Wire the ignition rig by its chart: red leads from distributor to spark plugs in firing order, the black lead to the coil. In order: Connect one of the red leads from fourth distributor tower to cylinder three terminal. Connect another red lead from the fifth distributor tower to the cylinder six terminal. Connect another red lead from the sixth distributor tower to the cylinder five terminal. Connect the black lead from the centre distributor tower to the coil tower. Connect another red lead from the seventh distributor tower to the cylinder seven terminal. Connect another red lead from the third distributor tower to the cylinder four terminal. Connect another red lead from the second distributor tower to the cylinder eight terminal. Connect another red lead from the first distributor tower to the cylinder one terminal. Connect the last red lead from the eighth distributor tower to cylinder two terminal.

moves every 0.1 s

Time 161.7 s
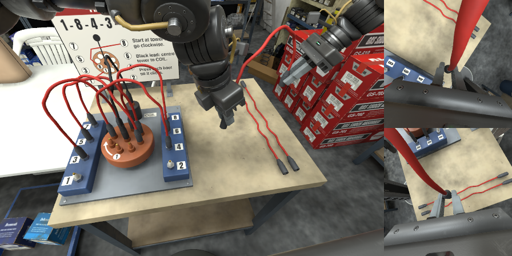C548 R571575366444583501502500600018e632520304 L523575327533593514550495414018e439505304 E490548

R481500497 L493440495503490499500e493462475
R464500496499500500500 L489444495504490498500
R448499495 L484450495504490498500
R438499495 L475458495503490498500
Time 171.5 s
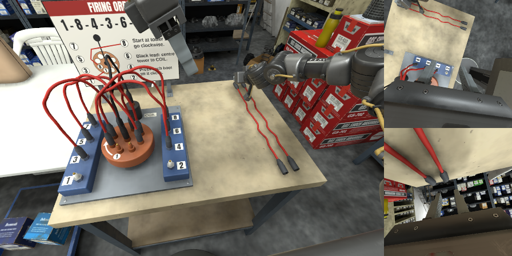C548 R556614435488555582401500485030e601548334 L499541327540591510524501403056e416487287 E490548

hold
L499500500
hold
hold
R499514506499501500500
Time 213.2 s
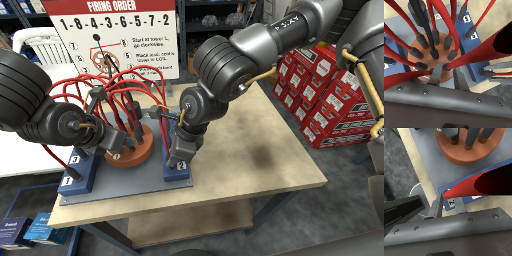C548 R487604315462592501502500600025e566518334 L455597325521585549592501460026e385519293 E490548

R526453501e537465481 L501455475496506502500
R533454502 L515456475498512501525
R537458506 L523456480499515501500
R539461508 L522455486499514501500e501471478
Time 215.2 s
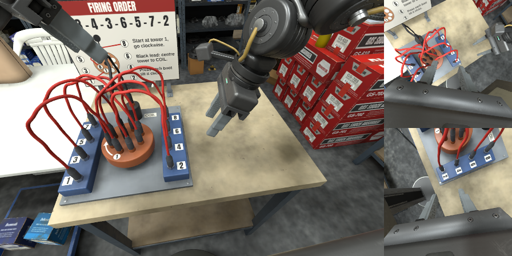C548 R511575320462592501502500600050e600501318 L462530316528587541582501442050e386483262 E490548

hold
hold
L500500499
hold
hold
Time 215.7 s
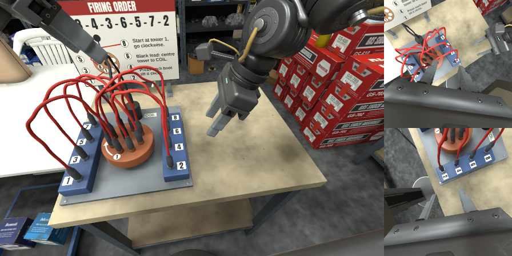C548 R511575320462592501502500600050e600501318 L462531316528587541582501442050e386483262 E490548

hold
hold
hold
hold
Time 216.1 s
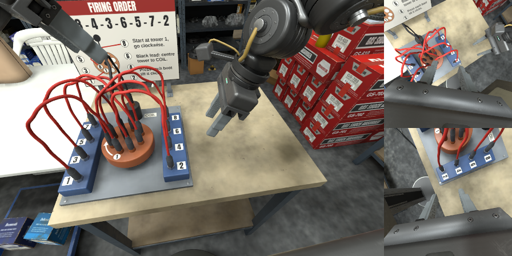C548 R511575320462592501502500600050e601501318 L462531315528587541582501442050e386483262 E490548

hold
hold
hold
hold
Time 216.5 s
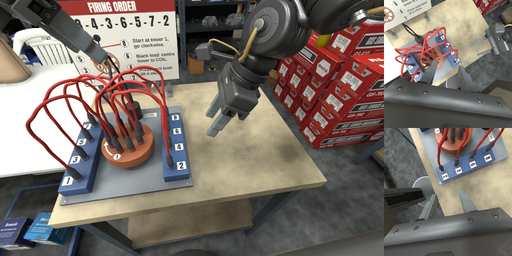C548 R511575320462592501502500600050e600501318 L462530315528587541582501442050e386483262 E490548

done
